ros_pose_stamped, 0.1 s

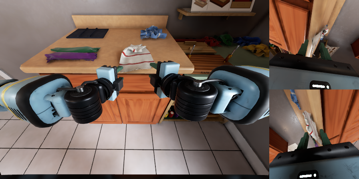R 542 -75 927, 92 26 -31, -32 -1 -95, 39. L 544 62 910, 92 -27 -30, 30 -1 95, 40. Base. Head 0 49. Camera 236 0 1156, 66 0 -75, 0 -100 0
right_pose: {position: {x: 0.5420, y: -0.0746, z: 0.9274}, orientation: {x: -0.624, y: 0.514, z: -0.336, w: 0.483}}
right_gripper: {position: 0.0392}
left_pose: {position: {x: 0.5444, y: 0.0624, z: 0.9097}, orientation: {x: 0.626, y: 0.506, z: 0.339, w: 0.487}}
left_gripper: {position: 0.0396}
base: {forward: 0.0000, left: 0.0000, turn_left: 0.000}
head: {pan: 0.001, tilt: 0.848}

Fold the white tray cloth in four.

right_pose: {position: {x: 0.5421, y: -0.0748, z: 0.9275}, orientation: {x: -0.624, y: 0.514, z: -0.336, w: 0.483}}
left_pose: {position: {x: 0.5495, y: 0.0613, z: 0.9076}, orientation: {x: 0.627, y: 0.507, z: 0.338, w: 0.486}}
head: {pan: 0.003, tilt: 0.848}
